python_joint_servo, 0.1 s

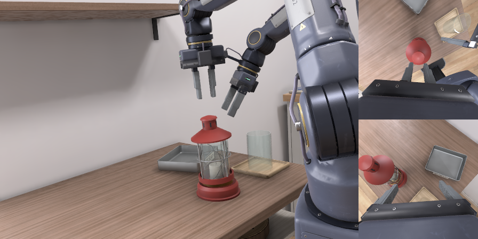R joints 1 23 0 104 3 32 129, 524 -172 212, 36 35 -87, 69 -72 0, 110. L joints -60 50 -52 73 20 79 153, 483 -14 286, -2 -3 -100, -65 -76 4, 26. Torso joints 559. Base. Camera -114 749 413, 66 -72 -19, -74 -66 -9
right.servo_j([0.011, 0.397, 0.001, 1.815, 0.056, 0.560, 2.260])
right.gripper.move(0.110)
left.servo_j([-1.049, 0.865, -0.900, 1.282, 0.352, 1.378, 2.666])
left.gripper.move(0.026)
torso.move(0.559)
base.move(0.000, 0.000, 0.000)

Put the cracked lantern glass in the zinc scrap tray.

right.servo_j([0.012, 0.397, 0.001, 1.816, 0.056, 0.559, 2.260])
left.servo_j([-1.030, 0.873, -0.872, 1.333, 0.369, 1.309, 2.614])
left.gripper.move(0.059)
